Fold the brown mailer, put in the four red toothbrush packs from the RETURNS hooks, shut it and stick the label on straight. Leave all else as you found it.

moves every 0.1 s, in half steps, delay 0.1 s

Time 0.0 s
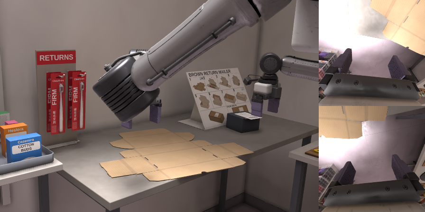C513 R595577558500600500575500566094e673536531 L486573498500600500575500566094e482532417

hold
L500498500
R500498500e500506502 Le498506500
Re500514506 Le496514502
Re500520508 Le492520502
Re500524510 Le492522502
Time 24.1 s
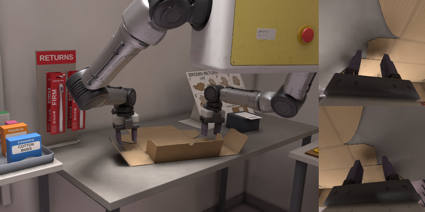C513 R557617615494600497594506534050e616563558 L469617583506600501594494534050e445550506

hold
hold
hold
R500502500 L500502500
R500504500 L500504500
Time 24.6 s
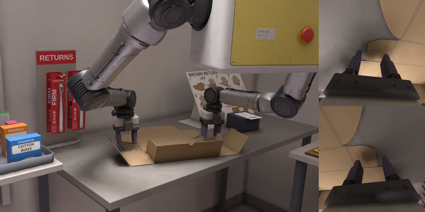C513 R557619615494600498594506534050e615563558 L469619583506600502594494534050e446550506

R494516502 L504518504
R490530502 L510530506
R488526500 L512526506500498500500
R488516498 L512516504
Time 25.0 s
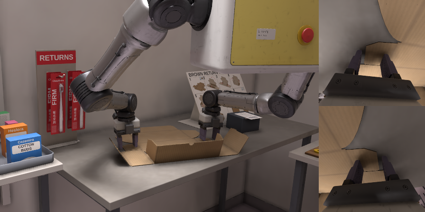C513 R555623616494600497594506534050e613564558 L470623584506600502594494534050e448551507

R484506494 L516508506
R478502493 L520502508
R482494492500498502500 L520494506
R486482494 L516482504
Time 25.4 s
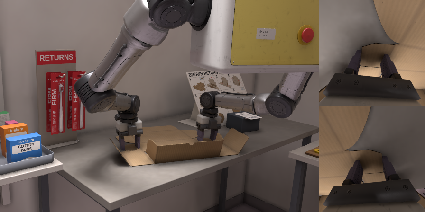C513 R553624615495600498594505534051e611564557 L472624585505600502593495536051e451552509

R482470492 L518470506
R478464493 L522464509
R472462489 L528462511
R466462487 L536460513
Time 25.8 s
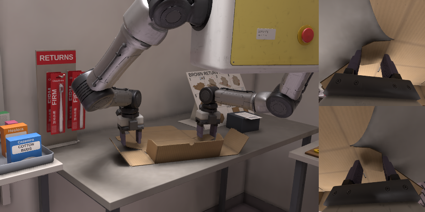C513 R552618615496600498594504535052e612563558 L473619585504600501593496536052e449551509

R458464483 L544462515
R452470481 L550470517
R445480477e474498503 L556480519502502494500
R443490477498500508500 L559488521504502492500
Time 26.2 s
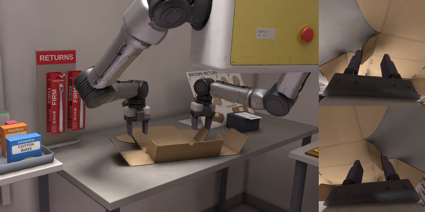C513 R545609612496600498594504535051e609563559 L480609588504600501593496536051e450549511

R443502477494500516500 L561500521508502484500
R445512477493498522500 L556512519509500478500
R451526479491498524500 L548526515509500476500
R462536483493500524500 L540536511509502478500e520518498
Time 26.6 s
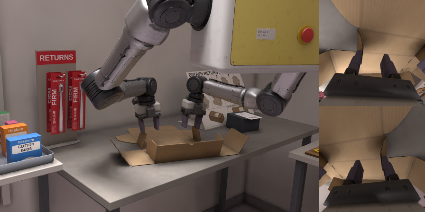C513 R532607608486599495593515535049e603563558 L493607593515599505592484535049e455551515

R474544489492500520500 L528544507508502480500e516516496
R476536489494500518500 L526536507508500482500
R484530494496500512500 L516530506
R492522496 L508522504
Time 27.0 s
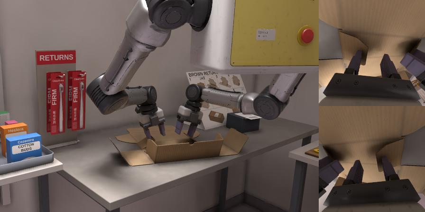C513 R526615605473596490590529533050e599565555 L499615595527596510589471534050e459554514

R504496500502500498500 L498496498500500502500
R514470504504500492500 L486470494498500506500
R524458509506500486500 L474456493494500514500
R532456515508500480500 L466456489492500520500
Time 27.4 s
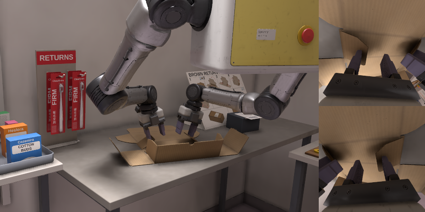C513 R528613605476597491590526534050e600565555 L497613594525597509590474534050e459554514

R536456515507500478500 L464456489492500520500
R536460517504500480500 L464460487488500516500
R535480535487498476500 L462470487466502507500
R533500555471498469500 L462482489442504495500
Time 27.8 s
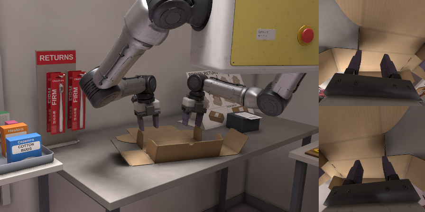C513 R536604609491599494593511535050e603562559 L489604591512599500593489535050e453550515

R527512555469498471500 L464486495436504490500
R519528530480500482500 L470486493442504491500
R514536502492500490500 L480492488456502493500
R508524492 L494498490478502497500
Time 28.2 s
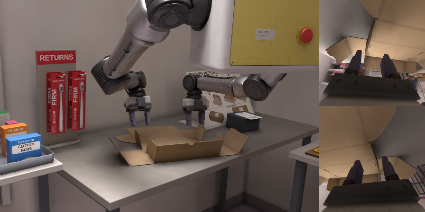C513 R541608618508597476594501535050e592551569 L482601589517589458594499535050e460542528

R500506498500500500500
hold
hold
hold
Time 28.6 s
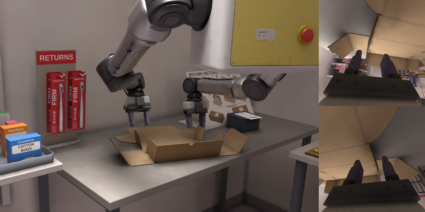C513 R541610617509597476594500535050e591551569 L482600589517587453594500535050e464540532

L500500500
hold
R502510500500500500484 L502510496500500500494
R506532496 L510532484
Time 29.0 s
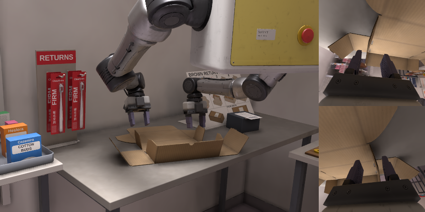C513 R541610617509597476594500535050e591551569 L482600588517587453594500535050e464540532

R508546490500498500468 L513550474
R508546488 L513552472
R504532492500500500460 L508538480500498500500
R500512500500500500466
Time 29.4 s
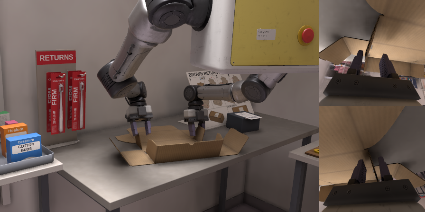C513 R543619615509597476594500535029e590552567 L484610583517587453594500535044e465544529

L500504500
hold
hold
hold
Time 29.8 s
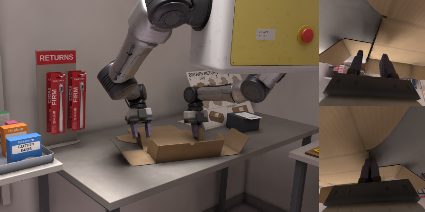C513 R543620616509597476594500535003e590552567 L484611583518587453593500536044e465546528

R500498498508500502500
R502490496524500507500
R504484492538500515500
R508480486553500521500
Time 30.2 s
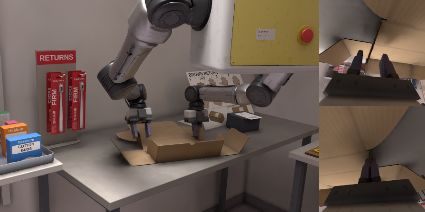C513 R543618615507598483594499535002e595556565 L484611583518587453593500536044e465546528

R508478482561500523500 L500500500500500500478
R508480480563500523500
R506484480557498523500e581530446 L500500498500500500460
R504490486536498515500 L500500500500500500462
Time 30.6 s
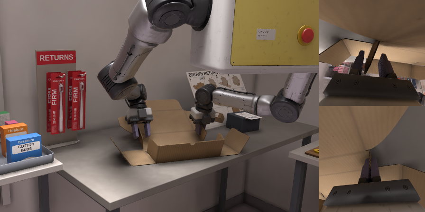C513 R544613611490595528594500535002e614567553 L484611583518587453593500536033e465546528

L500500500
hold
hold
hold
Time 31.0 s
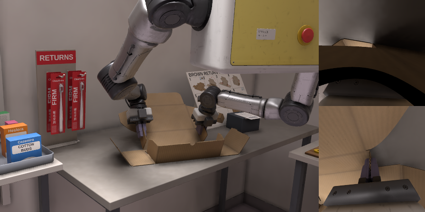C513 R545612610486592537594500535002e620568549 L484611583518587453593500535003e465546528

R500500502504500500524
hold
hold
hold
hold
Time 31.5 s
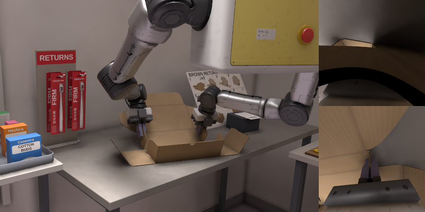C513 R545612610486592537594500535003e620568549 L484611583518587453593500536002e465546528

hold
hold
hold
R502494496500500500524
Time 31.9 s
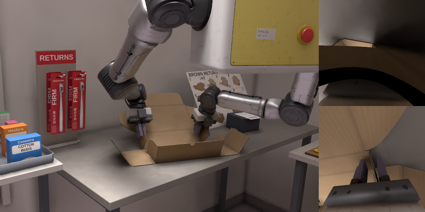C513 R545612610486591538594500535026e620569549 L484611583518586453593500536002e465545528

R506468486
R509446474498492498540 L500502500506502502500
R513448466494460488540 L502500494520502508500
R515462464491426478540 L506500486536500515500e437520439
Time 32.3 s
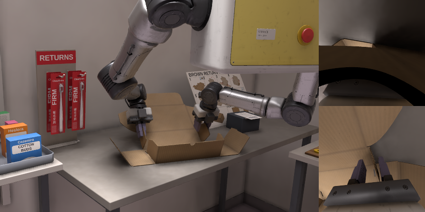C513 R546606607485592538593500537039e623568549 L484611583518587453594500535002e465546528

R517468462489412476540 L507502478548500519500
R519472460487408474537 L507502474555500521500
R519480456487408474500 L509504474557500521500
R519488456487408474500 L509506476553500521500
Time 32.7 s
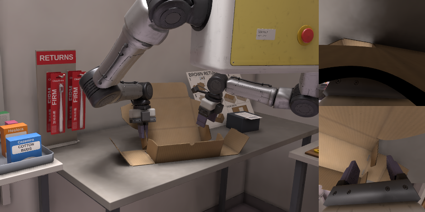C513 R549598599483596521555491583075e632561558 L486611579506598483593500535002e452550513

R521498453487408474500 L508508480546500517500
R521504455487412474500 L506508484536502513500
R517508462489428478500 L504504492520502508500
R513508472492448484500
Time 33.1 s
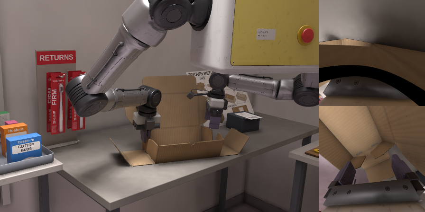C513 R553597589494600505489495599094e635553565 L487612575494598516594500535002e446554500

R508504486496472492500
R502500496498492498500
hold
hold
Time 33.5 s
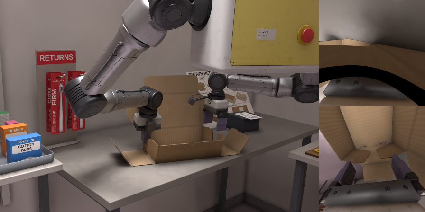C513 R555598585500600500464500593094e635552567 L488612574493598519594500535002e445554499

R502512498
R502524496
R502524496
R500516500
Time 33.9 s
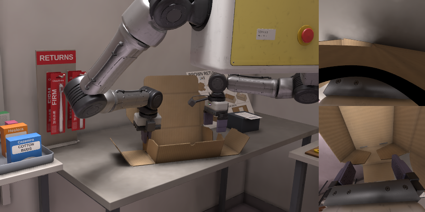C513 R556601585500600500465500594094e635552567 L488612574493598519594500535002e445554499

R498512506
R496510510500500500494
R496514508
R498516504
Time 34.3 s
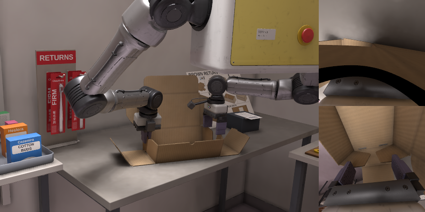C513 R555603586500600500465500594094e634553566 L488612575493598519594500535002e445554499

R500518500
R502520496
hold
hold
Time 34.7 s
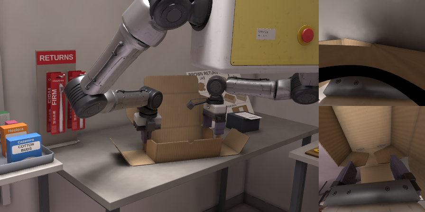C513 R555603588500600500465500594087e634553567 L488612575493598518594500535002e445554499

hold
L500500496502500502528
hold
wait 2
L498500498502500500500
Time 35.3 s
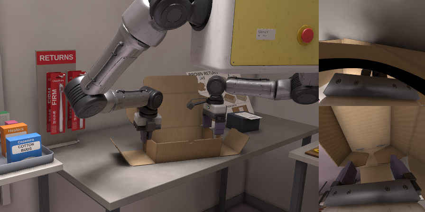C513 R555603588500600501465499594087e634553567 L488612575493598519594500535012e445554499

hold
hold
hold
L502490492500500500514
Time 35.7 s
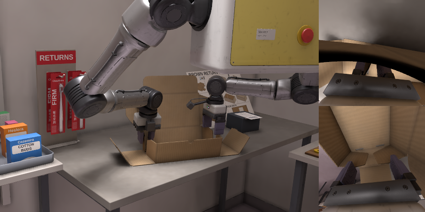C513 R554603588500600501465499594087e634553567 L487612575493598519594500535030e445554499

L504470488
L506450486500500500530
L506440486
L495450464496500500527e472480489
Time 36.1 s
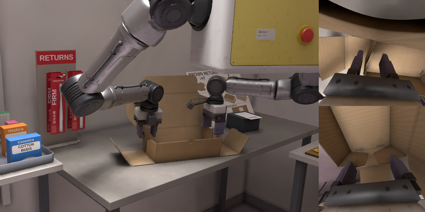C513 R554603588499600501465499594087e634553567 L488604573493598520594499535048e443553498

L476474431492500498500
L448492417484500494500
L416500430478500493500
L395502446478500493500
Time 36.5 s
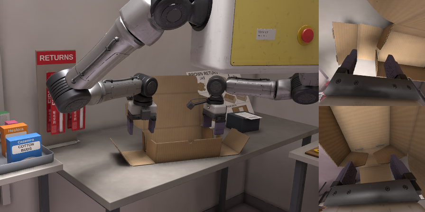C513 R555603588499600501465499594087e634553567 L483599562495599514594500535070e435548491

L389504453482500492500
L389510453488500494500
L391518455494500498500
L401534458
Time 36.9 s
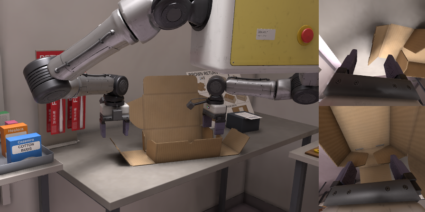C513 R555603588500600501465499594087e634553567 L457600551500600501594499535070e425539479

L423558468e487486468
L451572477
L482572488
L500552496
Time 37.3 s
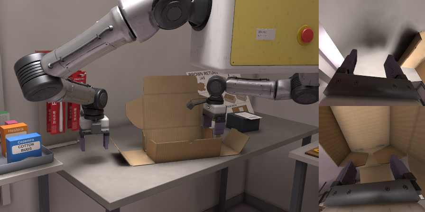C513 R554603588500600501465499594087e634553567 L443613545500600500594500535070e421536471

L504526498
hold
hold
hold
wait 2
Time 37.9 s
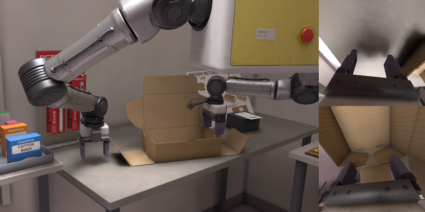C513 R555603588500600501465499594087e634553567 L443618545500600500594500535070e424540472

L500500492
hold
hold
hold
L508516500
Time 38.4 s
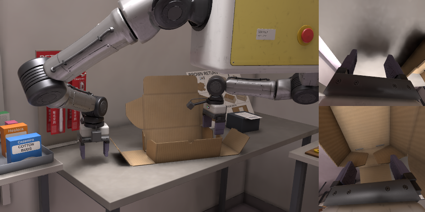C513 R555603588500600501465499594087e634553567 L443618545500600500594500535070e423539472

L520530506
L540528513
L552514517
L556504517
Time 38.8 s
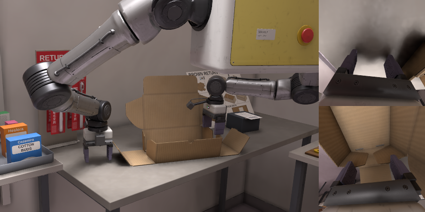C513 R554603588500600501465499594087e634553567 L448622547500600500594500535070e426543474

L554500517
L540490511
L526482507
L518468504
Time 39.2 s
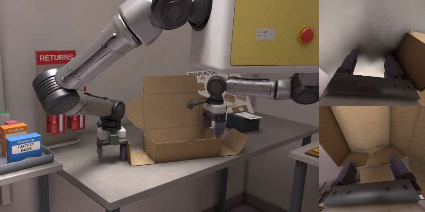C513 R554603588499600501465499594087e634553567 L458621551500600500594500535070e430547479

L516456504
L524448505
R504520490496500498491 L532448509500500498500e494488516
R504520492 L542454513502500492500e496492516
